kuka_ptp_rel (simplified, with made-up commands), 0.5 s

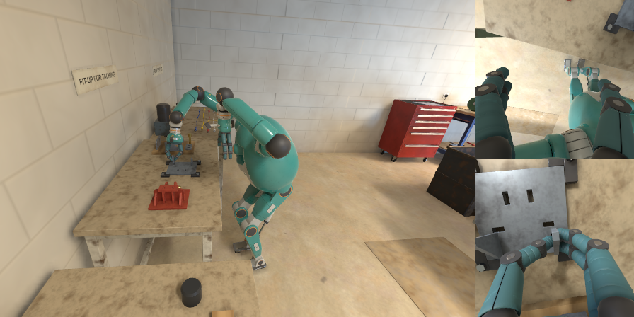R joints 145 49 -113 94 123 -54 75, 544 -17 50, 13 23 -96, 96 -26 7, 1, tips 0 -9 144, 12 10 146, -12 10 146. L joints 131 100 -60 119 -51 115 -31, 335 307 224, 0 0 -100, 0 -100 0, 126, tips 0 75 145, 12 -74 147, -12 -74 147. Torso joints 392. Base. Camera 577 1198 619, -30 -85 -43, -95 31 5

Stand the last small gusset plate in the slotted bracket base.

R: PTP_REL {A1 0.23, A2 -0.31, A3 -0.83, A4 1.35, A5 -1.83, A6 1.75, A7 2.22}
R: GRIP(0.0)
